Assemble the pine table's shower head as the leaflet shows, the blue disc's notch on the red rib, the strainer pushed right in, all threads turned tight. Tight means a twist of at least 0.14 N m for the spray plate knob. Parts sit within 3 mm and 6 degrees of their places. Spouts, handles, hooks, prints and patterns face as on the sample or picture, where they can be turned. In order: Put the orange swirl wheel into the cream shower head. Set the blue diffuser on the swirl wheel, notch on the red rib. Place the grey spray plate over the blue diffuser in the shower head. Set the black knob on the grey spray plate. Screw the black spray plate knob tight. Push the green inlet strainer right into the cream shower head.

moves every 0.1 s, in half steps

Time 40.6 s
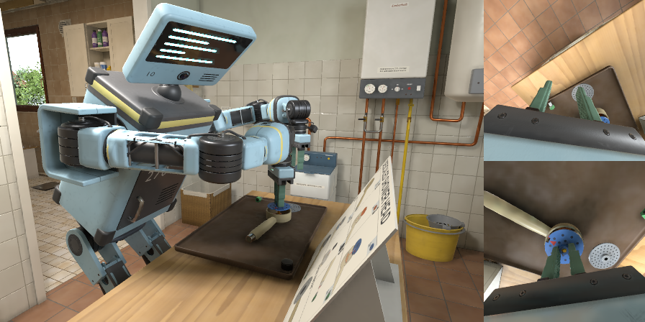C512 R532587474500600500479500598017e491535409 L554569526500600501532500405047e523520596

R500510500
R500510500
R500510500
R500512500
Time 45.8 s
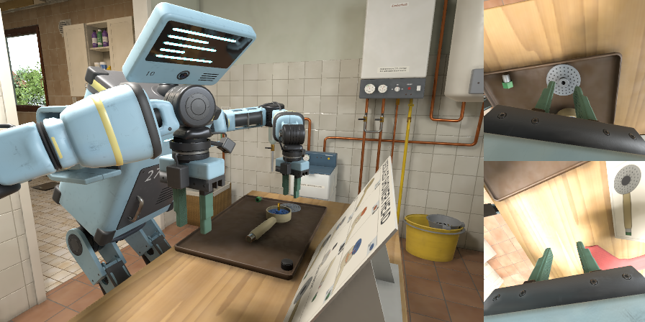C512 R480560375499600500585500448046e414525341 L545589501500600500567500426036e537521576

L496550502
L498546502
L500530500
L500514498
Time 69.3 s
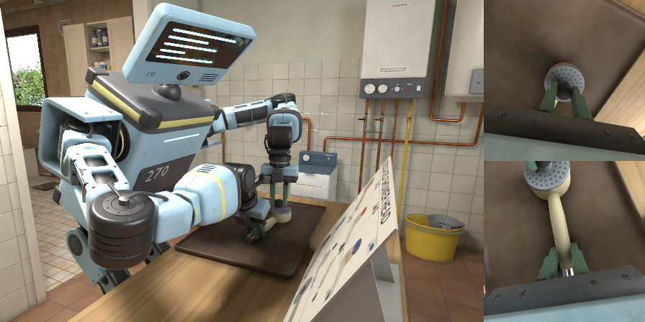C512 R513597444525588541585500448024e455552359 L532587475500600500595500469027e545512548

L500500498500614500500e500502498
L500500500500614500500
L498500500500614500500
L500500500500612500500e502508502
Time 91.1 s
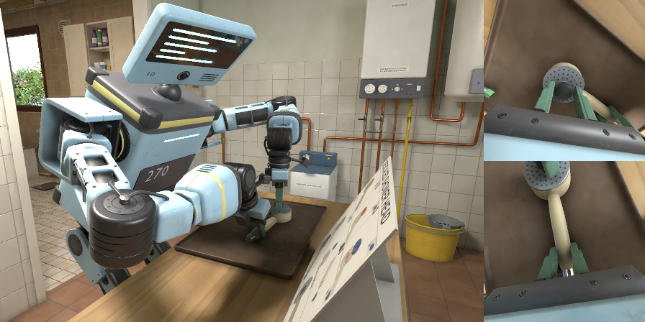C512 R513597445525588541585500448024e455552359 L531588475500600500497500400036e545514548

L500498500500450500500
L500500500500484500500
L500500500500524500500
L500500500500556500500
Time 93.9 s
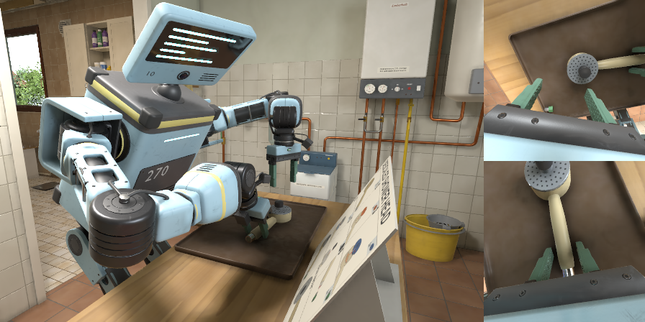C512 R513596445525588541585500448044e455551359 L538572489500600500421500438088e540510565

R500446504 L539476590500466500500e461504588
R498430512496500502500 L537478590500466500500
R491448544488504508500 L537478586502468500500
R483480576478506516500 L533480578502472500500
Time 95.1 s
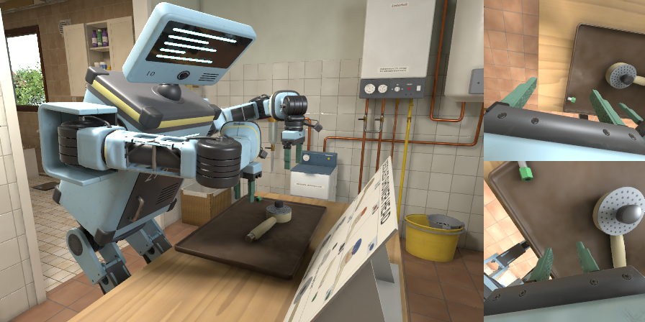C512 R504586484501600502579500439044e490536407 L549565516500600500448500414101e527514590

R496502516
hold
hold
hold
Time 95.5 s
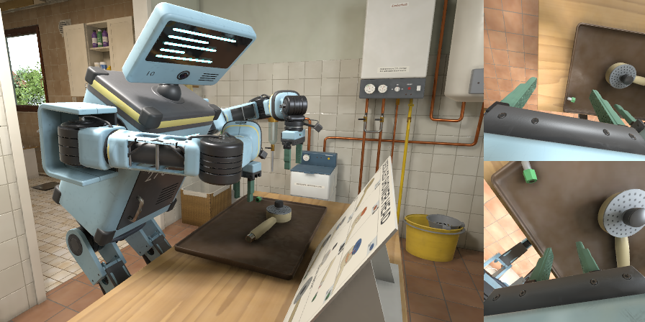C512 R504586486500600500579500438044e491536410 L549565516500600500448500414101e527514590

B500504500
B500510500
B500517500
B500524500
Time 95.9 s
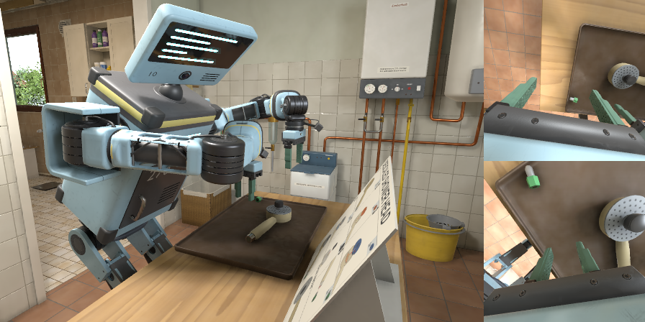C512 R505586489500600500579500438044e492536414 L551564519500600500448500414101e529514593

B500529500
B500532500
B500534500
B500534500
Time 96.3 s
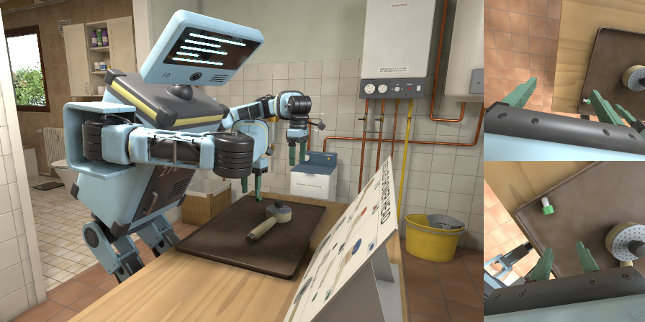C512 R511586502500600500579500438044e498536426 L557565531500600500448500414101e535514605

B500532500
B500529500
B500524500
B500518500
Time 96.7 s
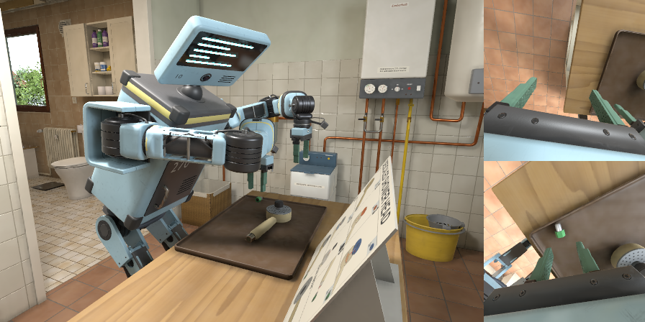C512 R517586513500600500579500438044e504536437 L562565543500600500448500414101e540514617

B500511500
hold
hold
R498502498500500500488 B500500500
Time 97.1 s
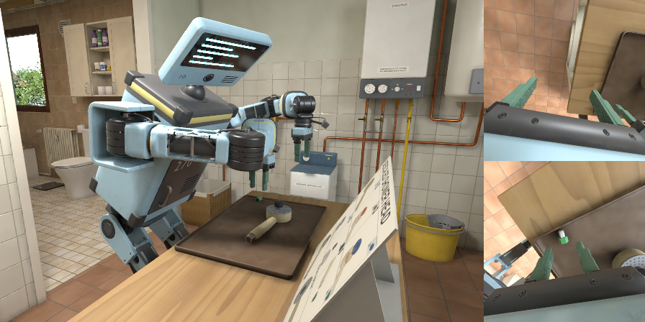C512 R518586516500600500579500438044e505536440 L563565545500600500448500414101e541514619

R498512498
R498526500500498500500
R496542498
R494550496500498500500
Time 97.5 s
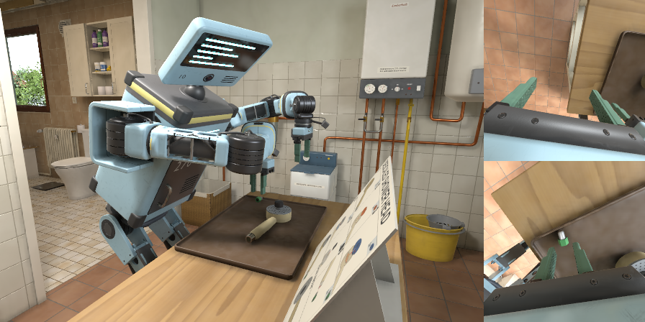C512 R518590516500600500579500439032e505538439 L564565546500600500448500414101e542514619

R496544496500498500500
R500532500
R500516500
R500504500
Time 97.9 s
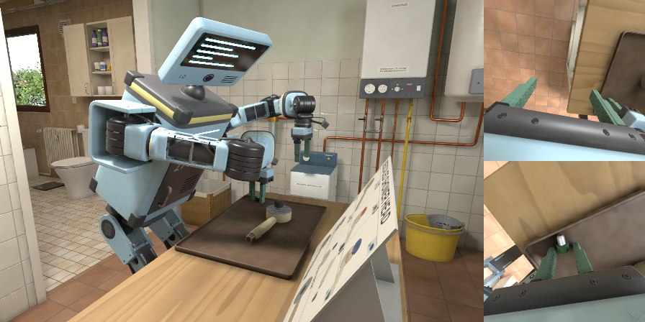C512 R517598515500600500580500440032e504542439 L564565546500600500448500414101e542514619

hold
R500500500500500500468
R500500500
hold
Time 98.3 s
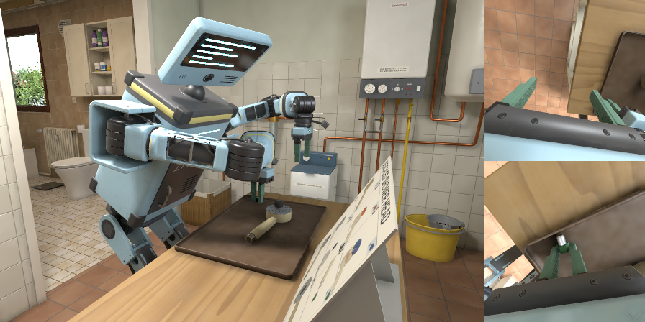C512 R517598515500600500580500440020e504542439 L564565546500600500448500414101e542514619

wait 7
R500498500
R500486500
R500468498
R498444492
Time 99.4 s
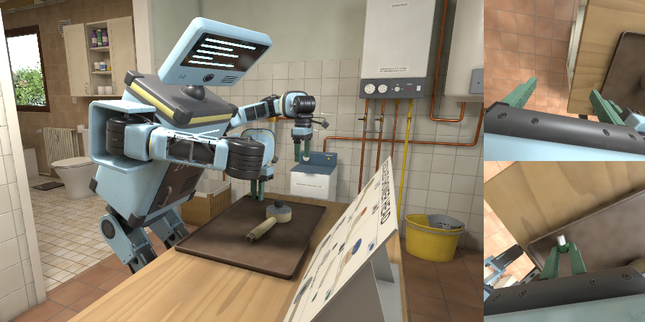C512 R517596515500600500580500440019e504540439 L564565546500600500448500414101e542514619

R496428478
R489442446
R483472414500498500500 L500500498
R481492396 L494502486500496500500
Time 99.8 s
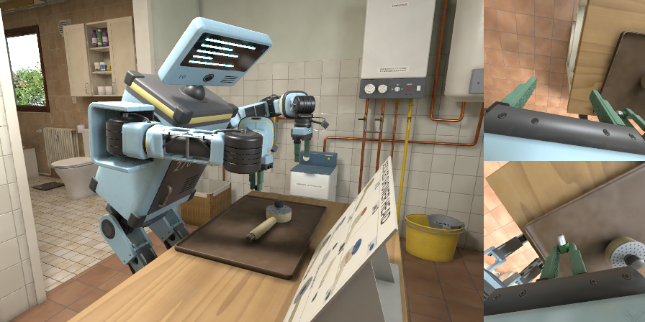C512 R515584504501600500580500440019e502535428 L564565546500600500448500414101e542514619

R479498392500496502500 L488504470500488500500
R477500394 L475510446500480500500
R479500394 L465514424500472500500
R481500394498498500500 L459516408500466500500e543476419
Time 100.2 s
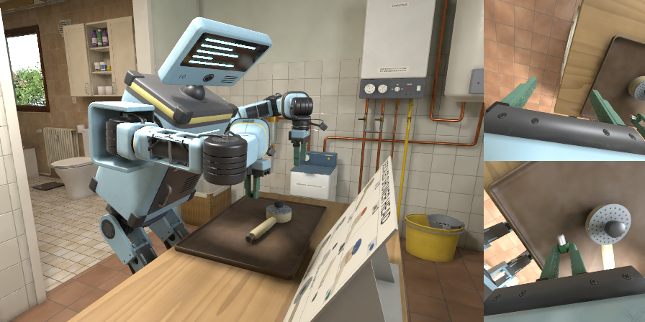C512 R510584482500600501581500442019e491535407 L559567535500600500461500408101e547512611

R481500392 L457516403500464500500e541470412
R479500392500498500500 L455516403500464500500e537474406
R479500394500498500500 L455518403498462500500e533484400
R479500394 L455518401498462502500e527486396
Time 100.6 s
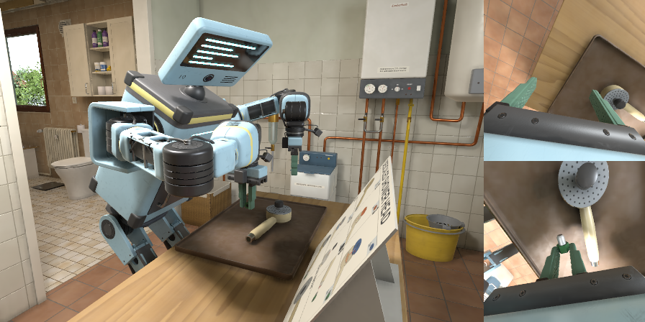C512 R506584459500600501582500443019e474535388 L549570514501600500487500401101e555507590

R479498394498498500500 L455516403498464502500
R479500394500496500500 L455516403500464500500
R481500396 L455516403500462500500
R481512398500498500500 L457518403498462500500e497494392
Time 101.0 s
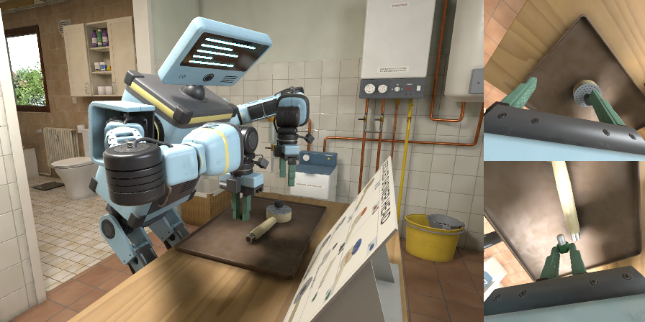C512 R501583436500600501583500445019e452534376 L540574493500600501514501401101e558505566

R485524410498498500500 L459520406498464500500e489494396
R493542446 L463534418498470500500
R502556484e488516498 L471548436498476500500
R506552504 L486548466498486500500
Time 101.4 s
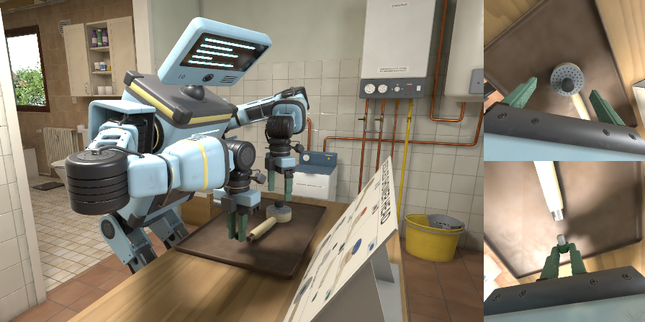C512 R499592424500600500584500446019e441537373 L532581476500600500537500407101e556507546

R506536506 L496536490
R502518504 L500520500500500500500
R500506502
L500500500
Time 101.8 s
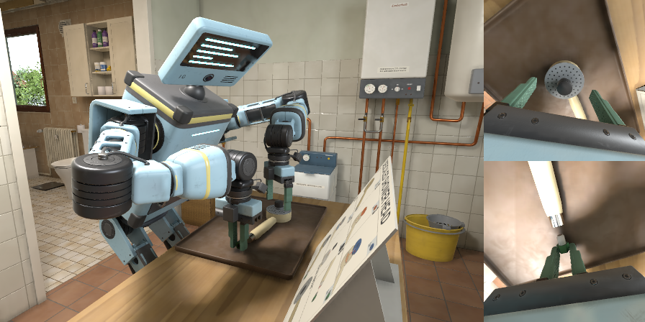C512 R500597424500600500584500445019e442539373 L531586474500600500539500408101e556510544

hold
L500500502500500500496
L504510502
L506522504
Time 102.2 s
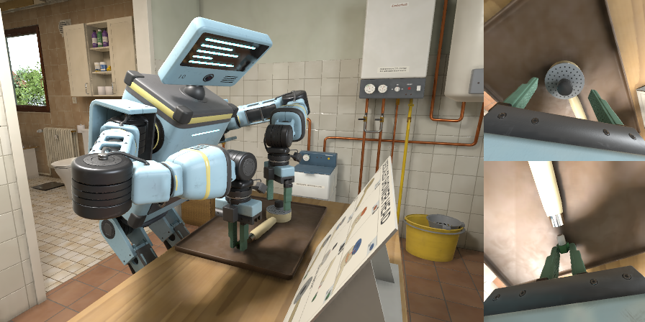C512 R500597424500600500584500445019e442539373 L531587475500600500538500408097e556510544

L506536504
L504542504
L502540502
L500528500
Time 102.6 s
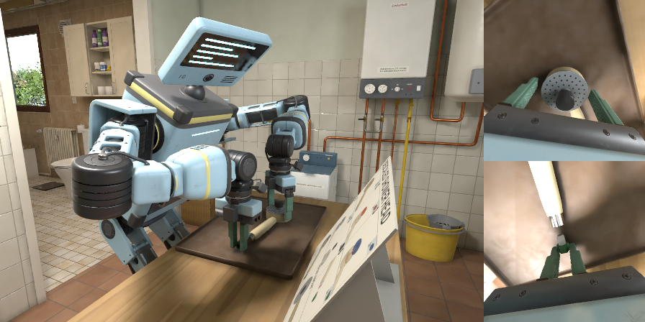C512 R500597424500600500584500445019e442539373 L532594475500600500538500408097e557515544

L498516500
hold
hold
L502500500500500500460
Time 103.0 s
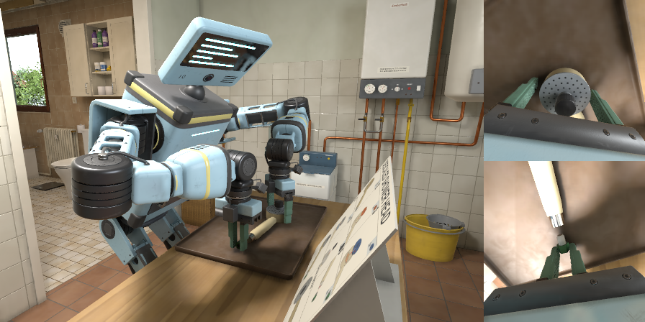C512 R500597424500600500584500445019e442539373 L532597475500600500539500408097e557516543

L502500500500500500460
L500500500500500500460
L500500500500500500490
L500500500500500500490
L500500500500500500490
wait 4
R504500504500498500500
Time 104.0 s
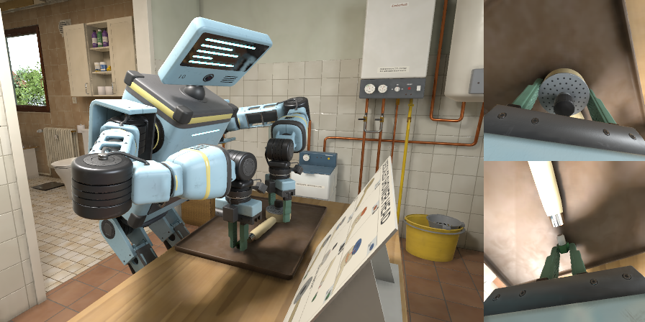C512 R500597424500600500584500445019e442539373 L532597475500600500539500408080e557516543

R508502506
R508502508500498500500
R506500510
R506500510
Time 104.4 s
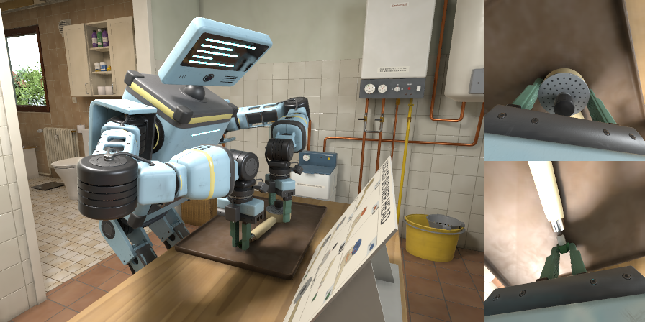C512 R501597426500600500585500447019e444539374 L532597475500600500539500408080e557516543

R508500510
R508500510
R506500512
R508500514
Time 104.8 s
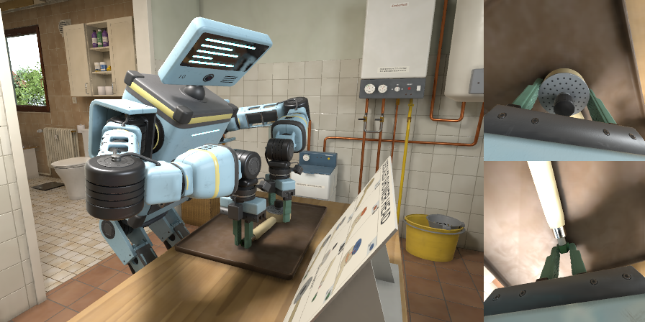C512 R503597428500600500585500447019e447540375 L532597475500600500538500408080e557516543

R510500516
R510500516 L496500494
R510500518 L492500488
R512500520 L490500484
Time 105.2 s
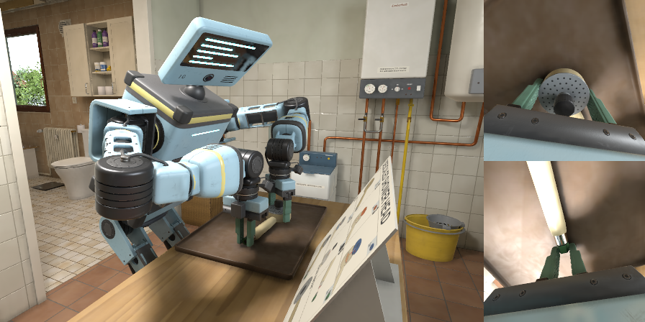C512 R504597430500600499584500446019e451540376 L532597475500600500538500408080e557516543

R510500518 L490500484
R512500520 L488500482
hold
hold
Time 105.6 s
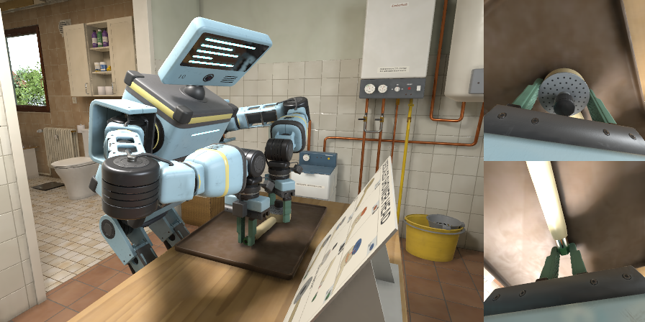C512 R505597431498600497584500446020e453540377 L532597475501600502538501408080e556516542

hold
R506498512504500498500 L490500486
R504498510 L492500490498500502500
R502500506502500498500 L496500494
R502500504502500500520 L496500496500500500517
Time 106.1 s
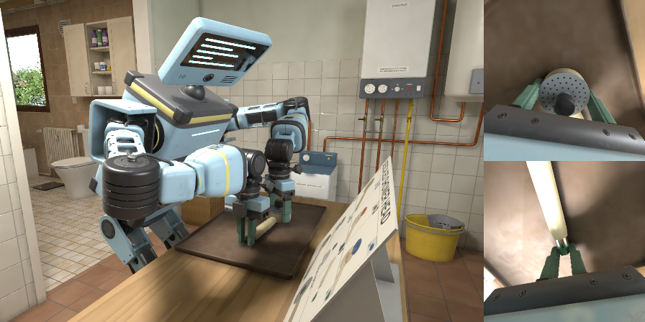C512 R505597431498600497584500446019e453540377 L532597475501600502538501408080e556516542

R502500502 L498500496
R500500500500500500500
hold
R500498500 L500498502
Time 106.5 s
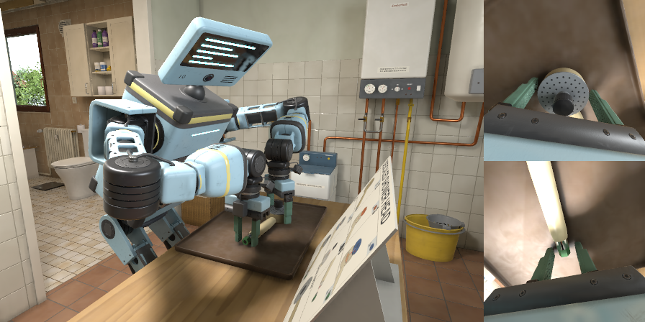C512 R505597432498600497584500446039e453541377 L532597474502600502538501408097e556516541

R500488498 L500488502
R498472498502500498500 L500474500498500500500
R496448496 L498450500e496466510
R494428492504500498500 L498428504498500502500e496454520
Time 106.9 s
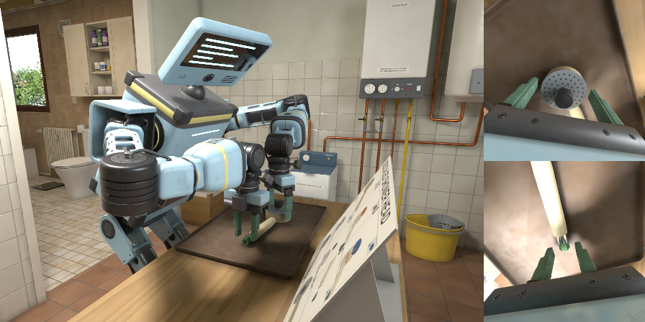C512 R505591431499600498584500446039e452538376 L532591475501600501538501408097e556512543

R482420480 L500416516498500502500
R468422468e452456481 L502416532498500502500
R460430460502500500500 L503428548
R458440460 L503442558
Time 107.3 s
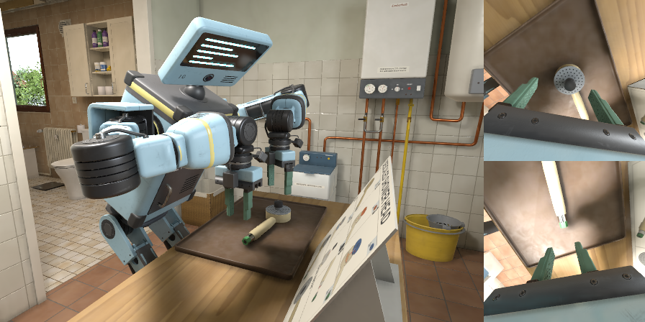C512 R499575425500600500584500446039e443529373 L532574481500600499538499408097e556503552

R468458470 L503462548
R480474480 L502478530
R492490490 L502492512
R498498496
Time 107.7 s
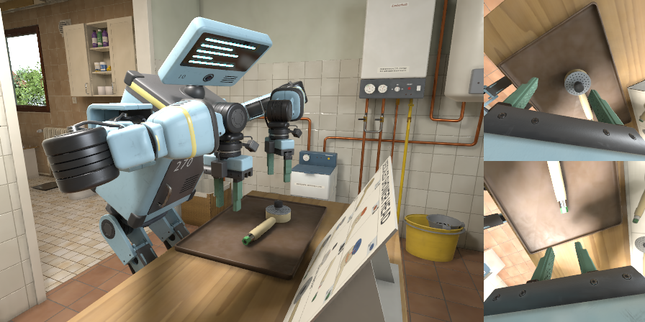C512 R494568421500600501584500446039e436527371 L533568488500600499538499408097e556500560

L500500500
hold
hold
hold
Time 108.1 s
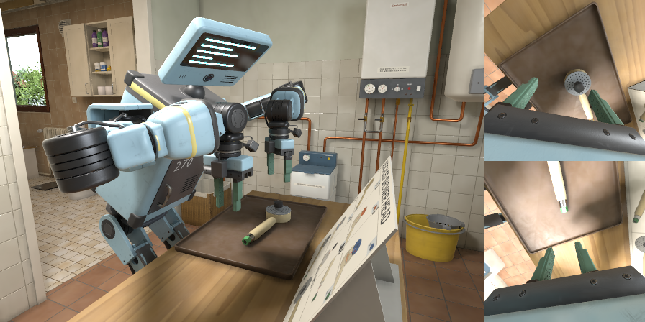C512 R494568421500600500584500446039e436527371 L533568488500600500538500408097e556500560

hold
hold
hold
hold
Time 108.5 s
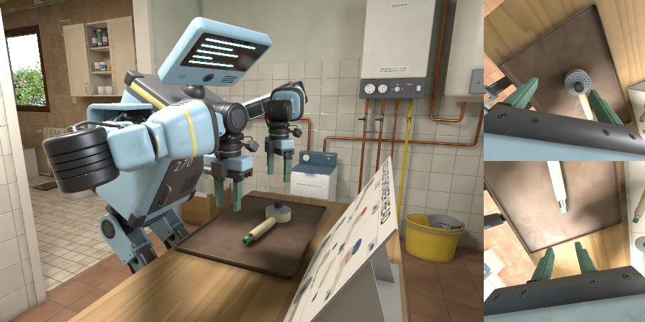C512 R494568421500600500584500446039e436527371 L533568488500600500538500408097e556500560

done
